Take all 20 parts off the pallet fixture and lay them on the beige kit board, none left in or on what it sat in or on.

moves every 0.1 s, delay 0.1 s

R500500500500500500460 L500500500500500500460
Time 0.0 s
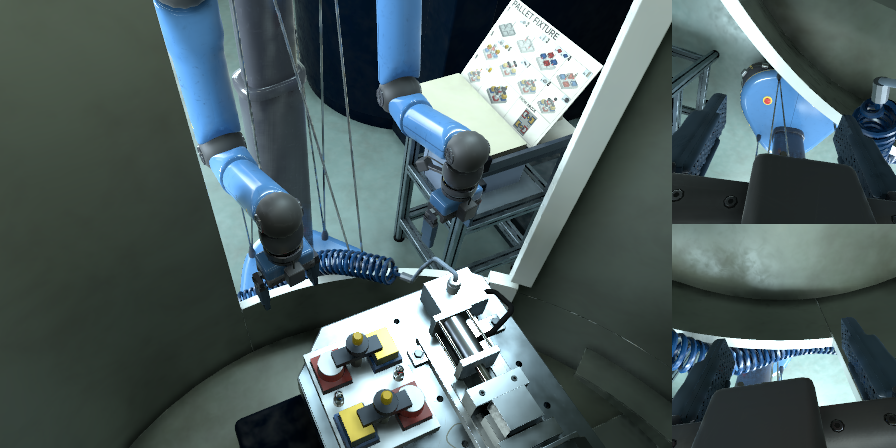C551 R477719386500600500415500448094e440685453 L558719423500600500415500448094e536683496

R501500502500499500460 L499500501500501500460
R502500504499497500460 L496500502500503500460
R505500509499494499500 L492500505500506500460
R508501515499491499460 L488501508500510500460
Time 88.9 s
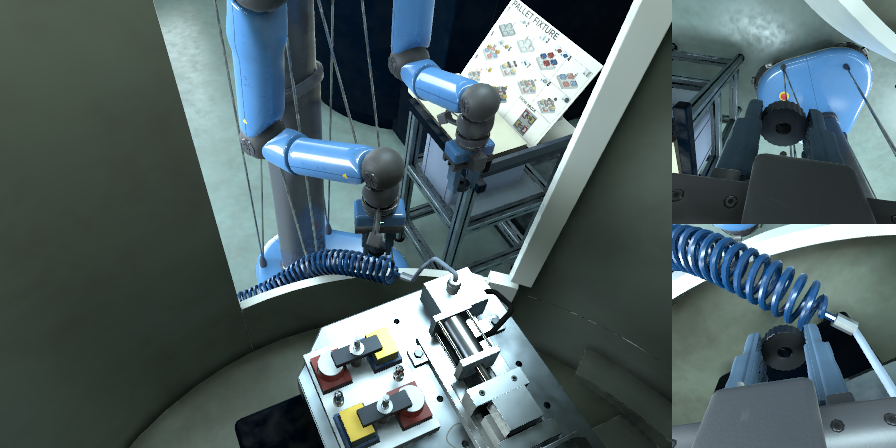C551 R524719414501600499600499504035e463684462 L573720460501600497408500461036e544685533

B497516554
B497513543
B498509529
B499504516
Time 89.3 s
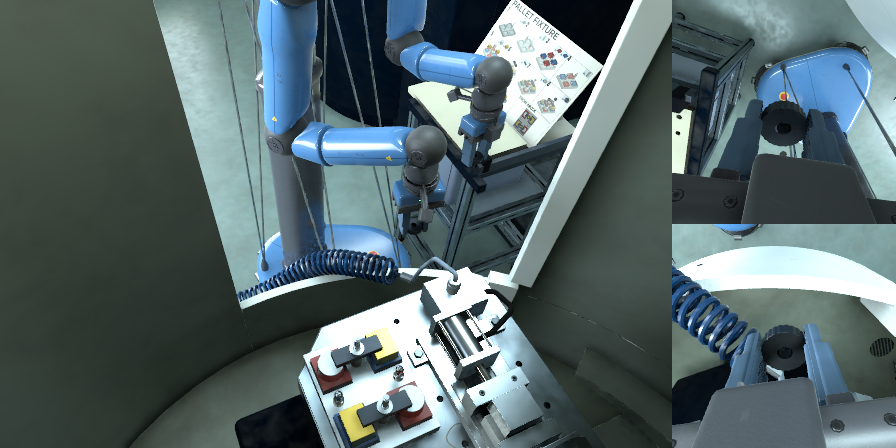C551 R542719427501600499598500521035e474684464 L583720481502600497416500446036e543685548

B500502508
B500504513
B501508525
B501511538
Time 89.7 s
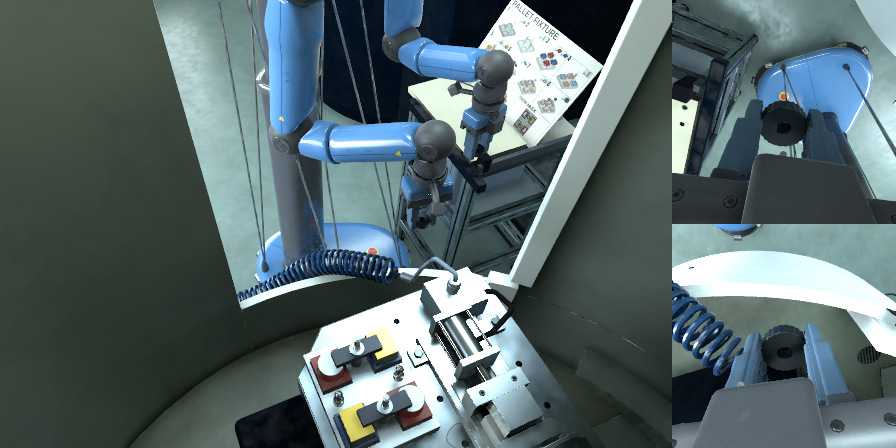C551 R546719430501600499597499525035e477684465 L585720486502600497418500442036e542685552

B500515550
B500519560
B500521567
B499521570
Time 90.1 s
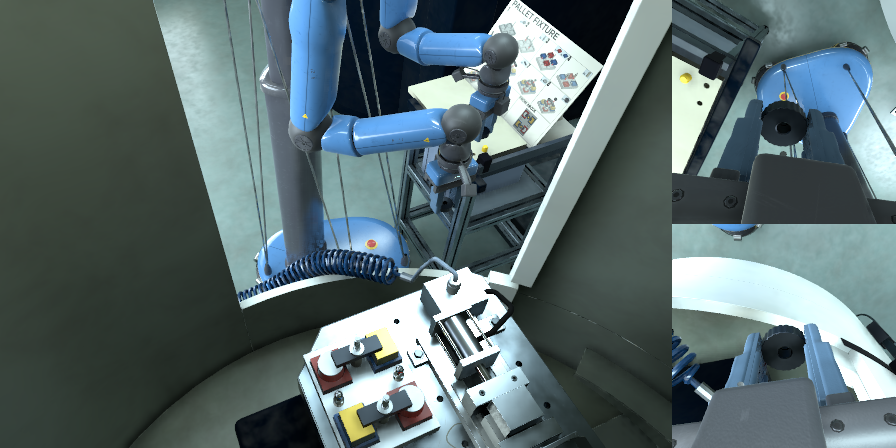C551 R562719445501600499592499539035e488684468 L592720505502600497428500431036e539685564

B499521571
B500521570
B500520566
B500518559
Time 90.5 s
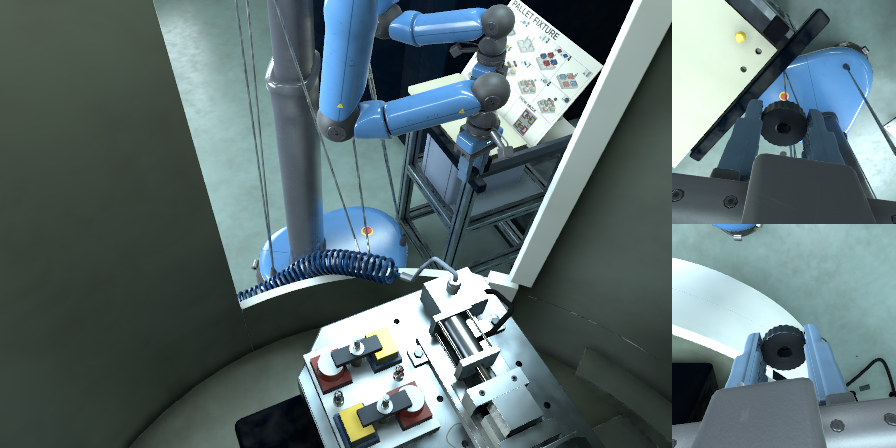C551 R580719469501600499581499558035e503684476 L596720535503600498444500417036e532685580

B500515550
B500511539
B500507525
B500503511
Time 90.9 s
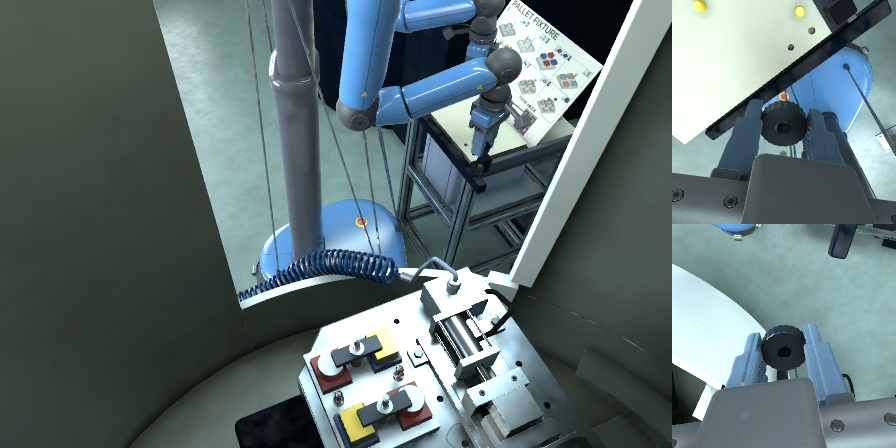C551 R589719490501600499571500570035e512684483 L595720557503600498458500409036e524685591

hold
hold
hold
hold
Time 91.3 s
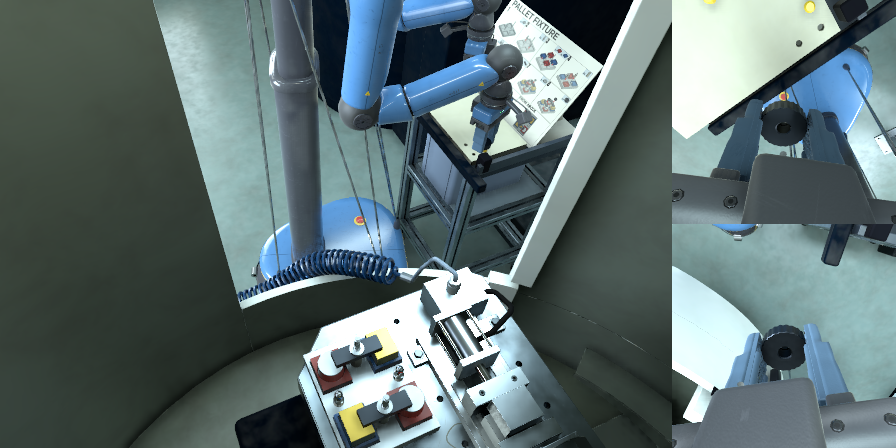C551 R590719491502600500570499572035e513684484 L594720559503600499460500408036e523685592

hold
hold
hold
hold
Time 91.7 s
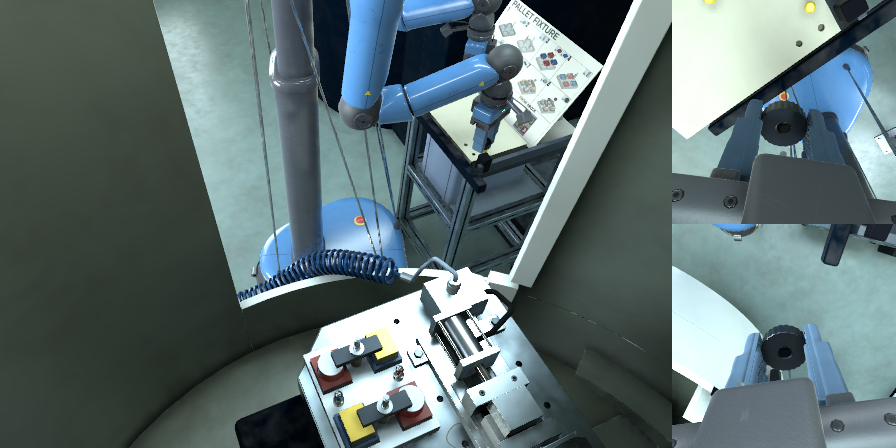C551 R590719492502600499570499572035e513684484 L594720559503600498460500408036e523685592

R503501504500501500500 L501501502500502500500
R506504511500502500500 L502504505500504500500
R511508521500504500500 L505508510500507500500
R517511530500506500500 L507511515500510500500
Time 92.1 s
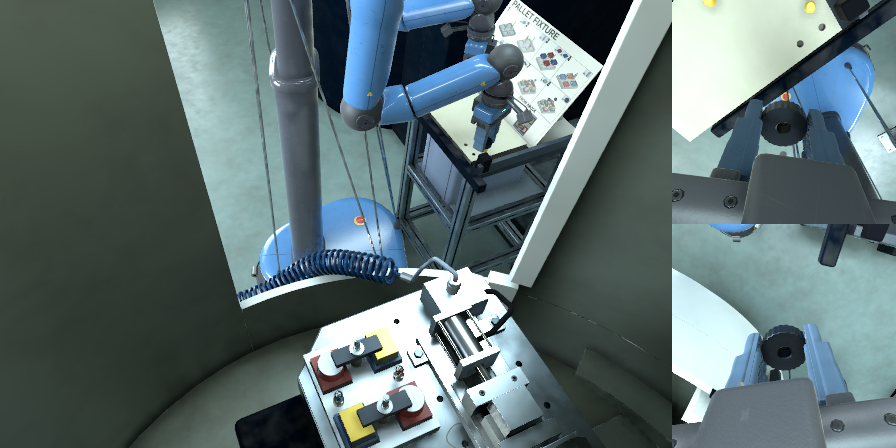C551 R591720494501600499571499571035e515684484 L595721560503600498457500410036e523685592

R522515538501507500500 L509514519501513501500
R524517542501508500500 L510517521501516501500
R525518544501509500500 L511518522501517500500
R525517545501509500500 L511518522501517500500
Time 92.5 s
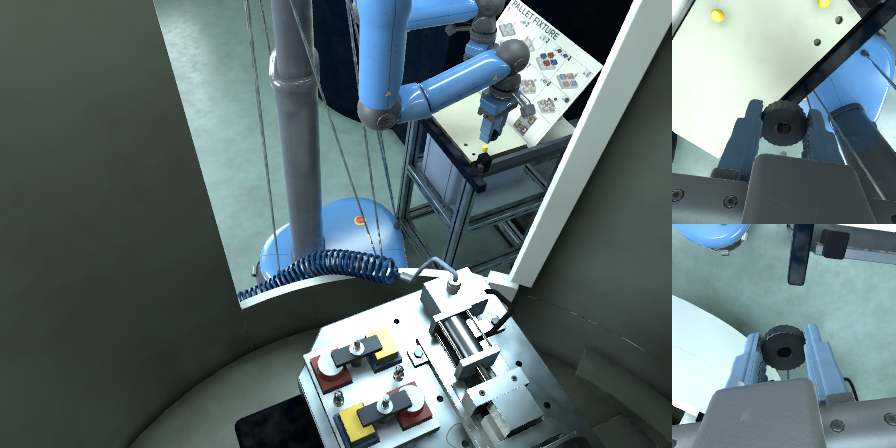C551 R600727509501600499578500563035e526685485 L598727568501600498440500420036e523685592

R525517545501509500500 L511518523501517500500
R525517544501509500500 L511518523501517500500
R525517544501509500500 L511517523501516500500
R525517544501508500500 L511517522501516500500
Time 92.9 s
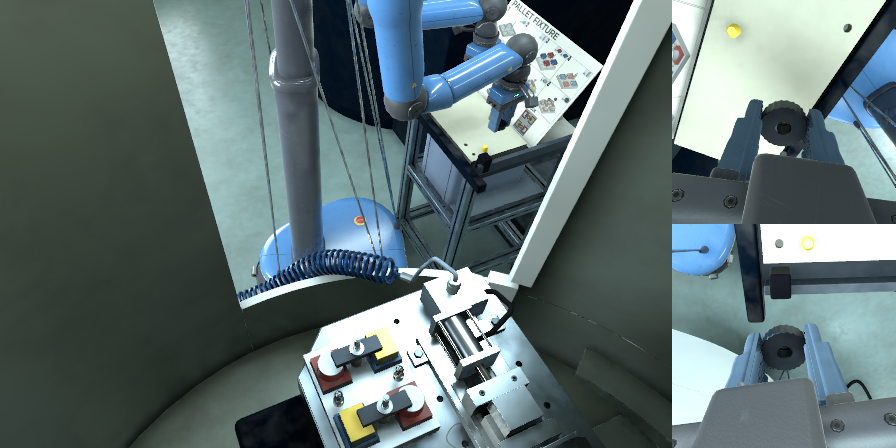C551 R612735529500600499586500551035e541684493 L604736578501600499421500439036e525685592

R523515540501507500500 L509515519501515500500
R519512533501507500500 L507512515501512500500
R513508523501505499500 L505508511500508500500
R508504513500503499500 L503504506500504500500
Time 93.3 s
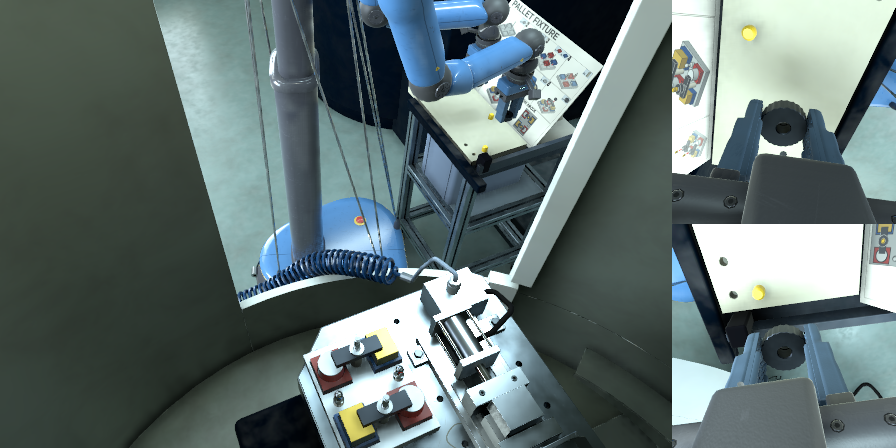C551 R622742547499600500591501541035e555678504 L608743586500600500409500457036e528685593

R503501506 L501501502
R500500501
L499499500
L499499500500501500500
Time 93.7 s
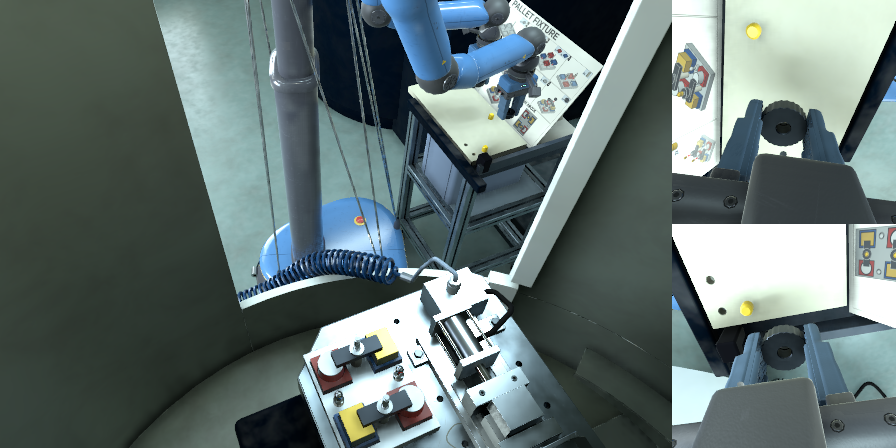C551 R624744550500600500592500539035e557677506 L609744588500600500408500461036e529685593

hold
L500499500500500500500
R500500500 L500500500
R500503500 L500503500
